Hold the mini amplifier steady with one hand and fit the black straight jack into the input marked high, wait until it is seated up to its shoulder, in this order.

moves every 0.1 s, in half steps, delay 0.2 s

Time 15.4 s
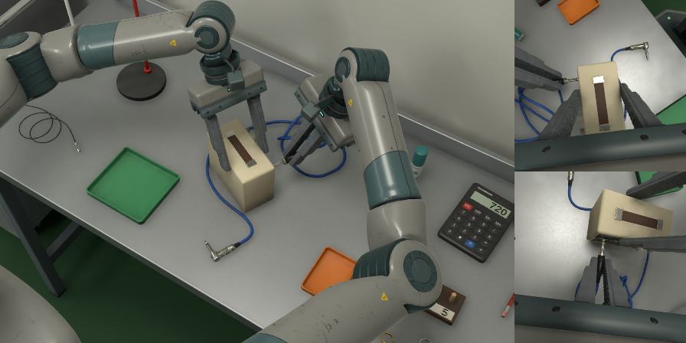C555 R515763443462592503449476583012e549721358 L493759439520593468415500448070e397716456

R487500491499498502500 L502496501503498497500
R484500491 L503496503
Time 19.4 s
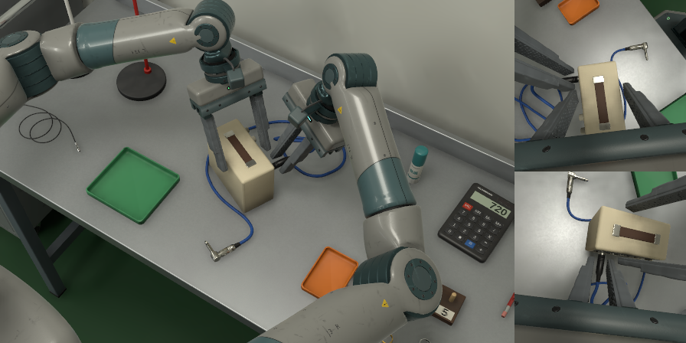C555 R511761440462592503449476583023e549723357 L493756440520593468415500448082e397714457

R532416496e521426503 L481416526
R531418495e520424501 L482418524
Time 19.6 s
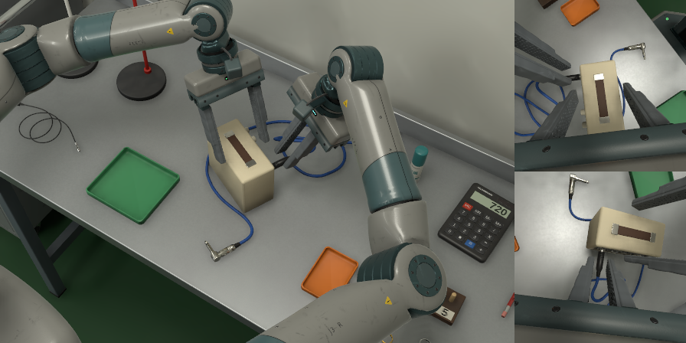C555 R513757440462592503449476583023e550721357 L492752441519593468415500447082e397713457

R528430495e515434505 L483430523
R522440495 L486442520
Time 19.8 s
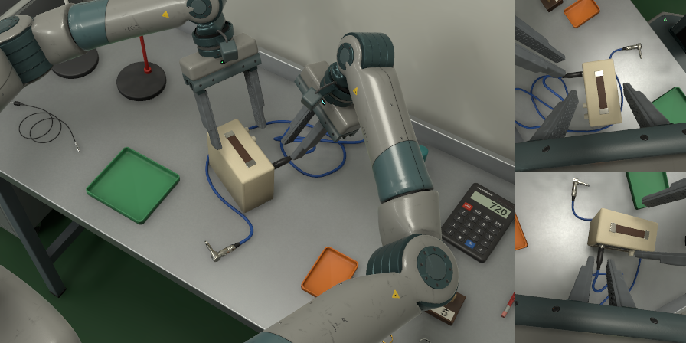C555 R516748439462592503449476583023e553711356 L490743444520593468415500447082e396706459

R514462496 L491462511
hold
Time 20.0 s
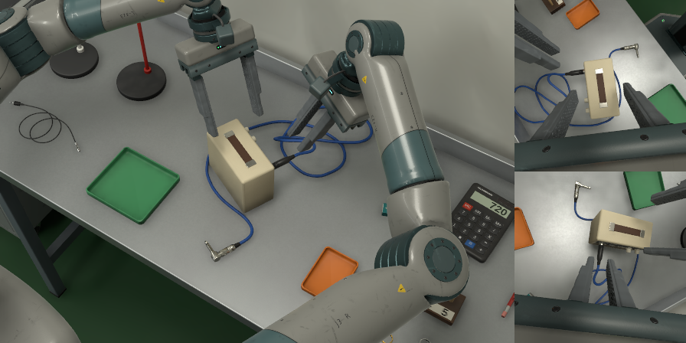C555 R518744439462592503449476583023e554708356 L489739446520593468415500448082e396705459

hold
L498498499
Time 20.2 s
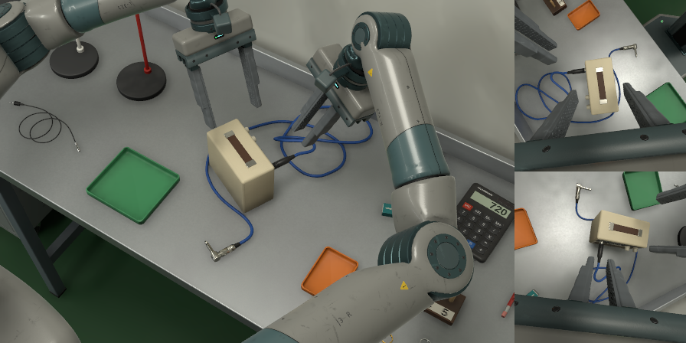C555 R519740439462592503449476583023e555705356 L489736447520593468415500447082e396702459

hold
hold
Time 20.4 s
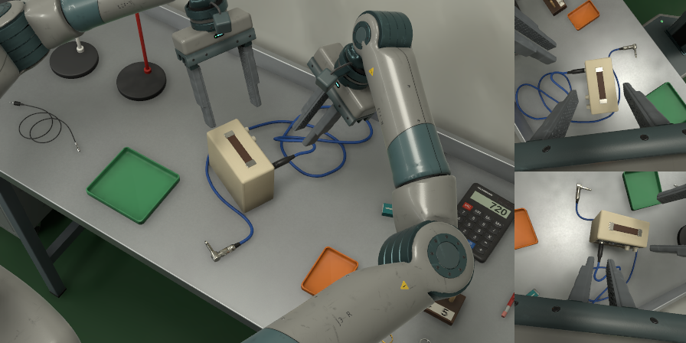C555 R520740439462592503449476583023e555704356 L489736447519593468415500448082e396702459

hold
hold
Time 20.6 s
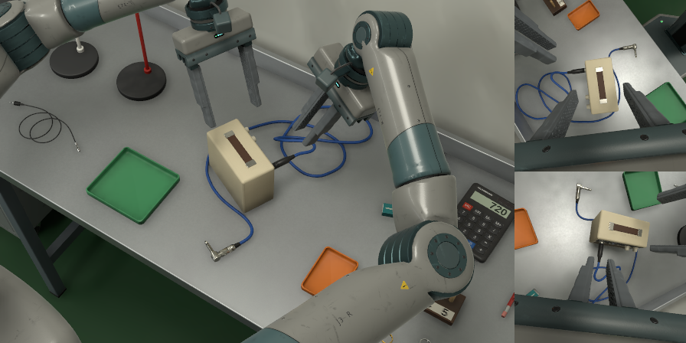C555 R520740439462592503449476583023e555704356 L489736447519593468415500448082e396702459

R497498497
hold
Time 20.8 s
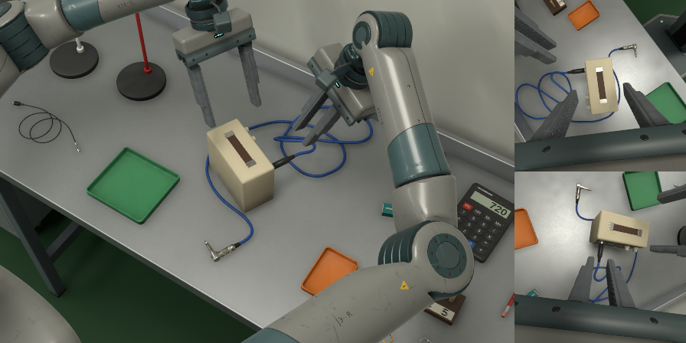C555 R520740439462592503449476583023e555704356 L489736447519593468415500448082e396702459

hold
hold
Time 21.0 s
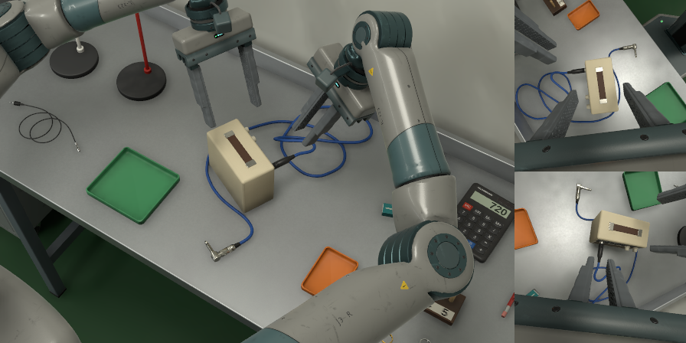C555 R519740439462592503449476583023e555704356 L489736447519593468415500448082e396702459

hold
hold
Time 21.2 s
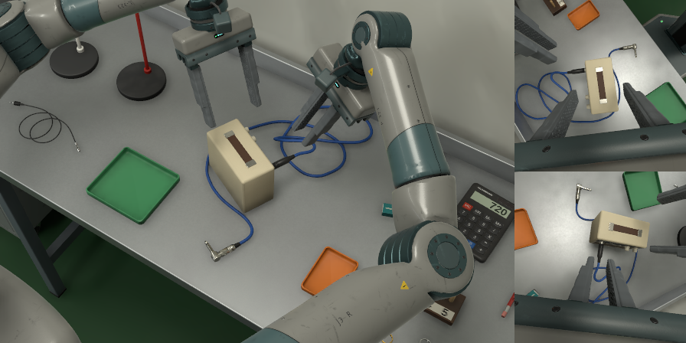C555 R519740439462592503449476583023e555704356 L489736447519593468415500448082e396702459

hold
hold
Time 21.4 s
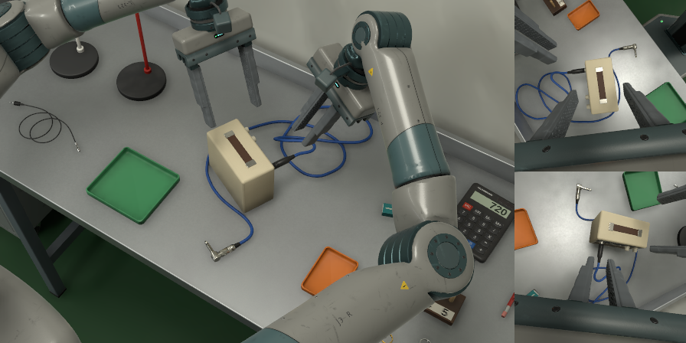C555 R519740439462592503449476583023e555704356 L489736447519593468415500448082e396702459

hold
hold
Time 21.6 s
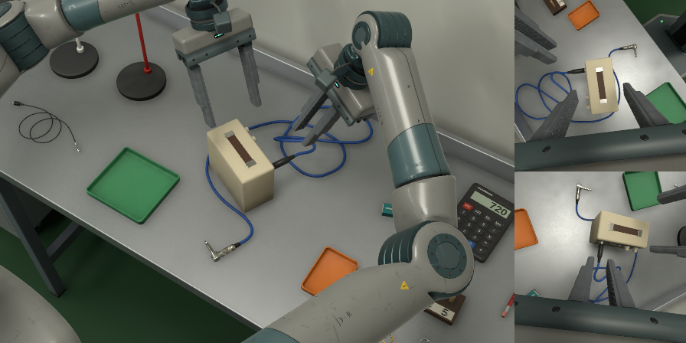C555 R519740439462592503449476583023e555704356 L489736447519593468415500448082e396702459

hold
hold
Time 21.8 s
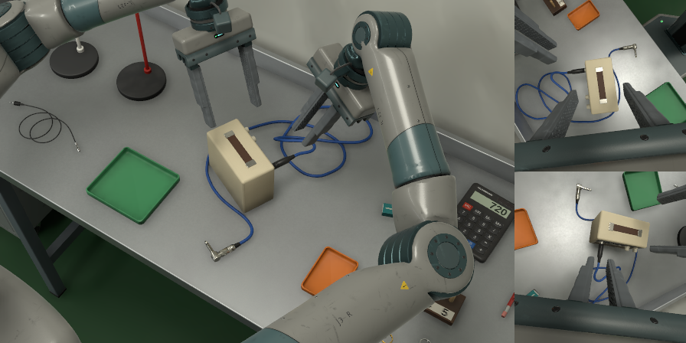C555 R519740439462592503449476583023e555704356 L489736447519593468415500448082e396702459

hold
hold
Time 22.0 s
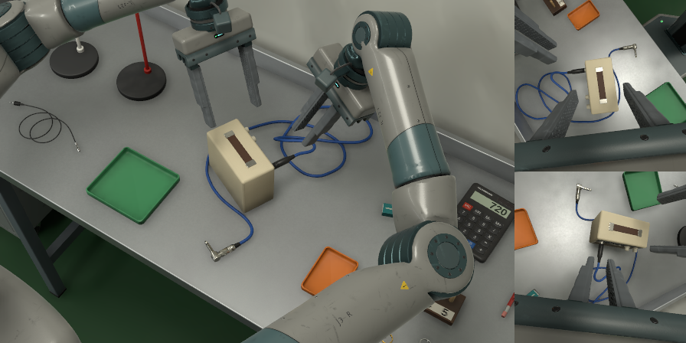C555 R519740439462592503449476583023e555704356 L489736447519593468415500448082e396702459

hold
hold
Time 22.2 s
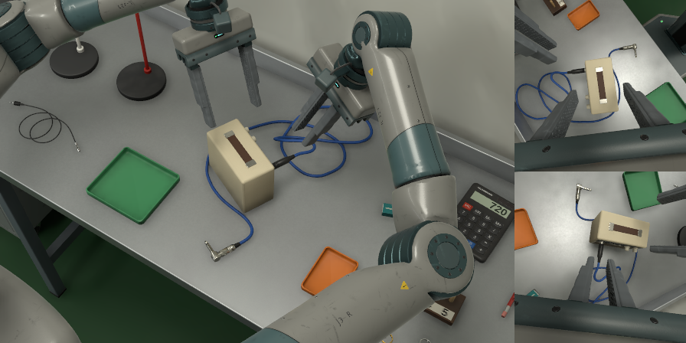C555 R519740439462592503449476583023e555704356 L489736447519593468415500448082e396702459

done
